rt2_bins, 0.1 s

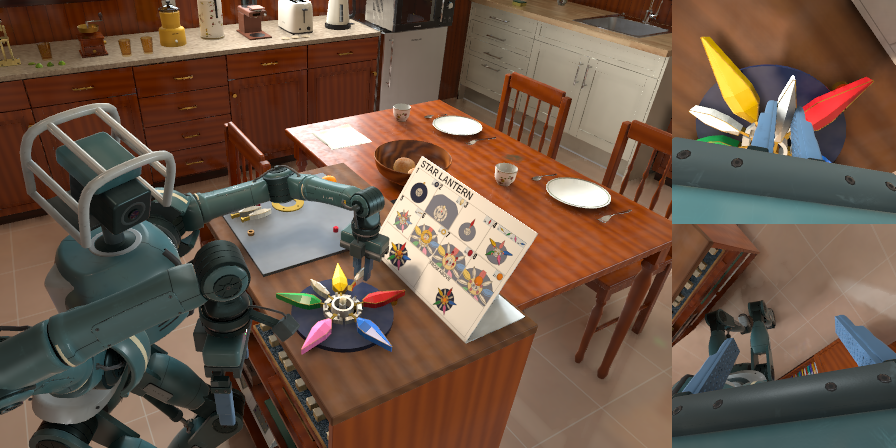R 330 -349 280, 0 0 -100, 0 -100 0, 110. L 543 176 71, -1 1 -100, 86 -52 -1, 17. Base. Camera 470 -877 911, 0 83 -55, 100 1 2

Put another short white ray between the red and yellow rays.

0 128 128 128 128 128 128 0 128 128 121 128 128 128 255 128 128 128
